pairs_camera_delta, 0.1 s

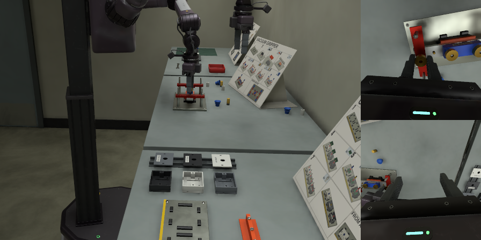R 225 -269 1371, -2 93 36, 14 36 -92, 79. L 42 -138 1612, -2 93 36, 27 -34 90, 23. Base. Camera 1390, 2 -93 -36

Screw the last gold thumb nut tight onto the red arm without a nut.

L: position x=+0 y=+4 z=+2 rotation rx=+0.0 ry=+0.1 rz=-0.1 grip=-10 | base forward=+0 left=+0 turn_left=+0.0
